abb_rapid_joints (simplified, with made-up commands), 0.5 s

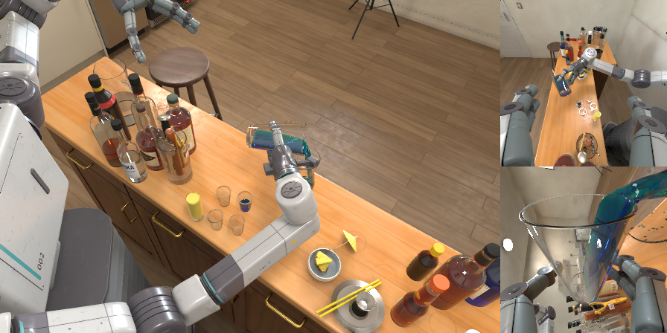R joints 50 -8 -25 54 -96 70 -74, 598 204 257, -1 97 -25, 6 -25 -97, 64, tips 0 -41 145, 12 40 146, -12 39 146. L joints 74 103 -40 119 -45 67 -116, 371 300 509, 54 -63 -57, -76 -65 0, 126, tips 0 75 145, 12 -74 147, -12 -74 147. Torso joints 431. Camera 447 -412 970, 9 60 -80, 99 -15 0
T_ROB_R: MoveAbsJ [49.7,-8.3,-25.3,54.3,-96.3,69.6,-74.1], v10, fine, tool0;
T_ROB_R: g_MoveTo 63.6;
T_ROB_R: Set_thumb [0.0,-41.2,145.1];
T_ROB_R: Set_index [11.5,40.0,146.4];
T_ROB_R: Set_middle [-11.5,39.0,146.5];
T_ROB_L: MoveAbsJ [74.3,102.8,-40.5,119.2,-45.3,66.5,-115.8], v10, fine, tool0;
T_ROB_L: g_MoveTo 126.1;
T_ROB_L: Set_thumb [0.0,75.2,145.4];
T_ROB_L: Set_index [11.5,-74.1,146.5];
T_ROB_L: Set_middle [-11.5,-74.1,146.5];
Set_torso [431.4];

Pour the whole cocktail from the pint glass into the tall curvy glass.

T_ROB_R: MoveAbsJ [51.2,-9.4,-23.5,50.8,-93.4,71.3,-69.6], v30, fine, tool0;
T_ROB_R: g_MoveTo 49.1;
T_ROB_R: Set_thumb [0.0,-6.2,135.4];
T_ROB_R: Set_index [11.5,9.9,139.5];
T_ROB_R: Set_middle [-11.5,8.8,139.4];
